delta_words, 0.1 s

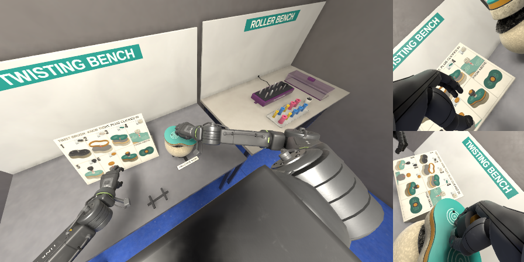R -68 524 376, -22 92 32, -83 -35 43, 21, tips 13 30 103, 18 64 105, 4 63 104, -11 67 102, -23 70 92. L -344 598 203, -17 90 40, 16 43 -89, 41, tips 12 -12 104, 20 -66 106, 5 -67 105, -8 -34 55, -18 -33 50. Base. Head -31 52. Camera 790, 0 79 61, 100 0 0

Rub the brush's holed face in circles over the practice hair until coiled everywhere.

R right 16 down 6 away 5 tipnear 1 cw 1 tipleft 1 close 15t501528487i500495500m501489497r500497500 L right 0 open 1i500500500m499500500r500500500l500500499 B500500500 E500500
